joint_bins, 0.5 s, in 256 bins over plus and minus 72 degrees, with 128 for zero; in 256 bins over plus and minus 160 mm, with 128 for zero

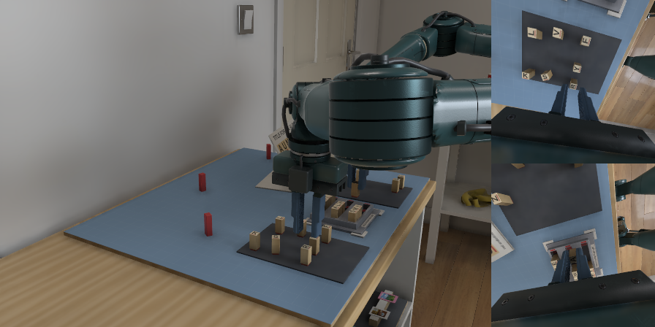R joints 98 20 -108 98 -84 74 -12, 435 -46 873, -1 -1 -100, -100 5 1, 13. L joints 92 50 -100 110 88 -82 -30, 432 212 879, 0 0 -100, -100 -1 0, 21. Torso joints 354. Base. Camera 152 860 1222, 50 -81 -31, -85 -52 -1

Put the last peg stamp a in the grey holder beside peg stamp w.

128 117 131 117 131 130 123 0 128 128 128 128 128 128 128 48 128 128 128 128
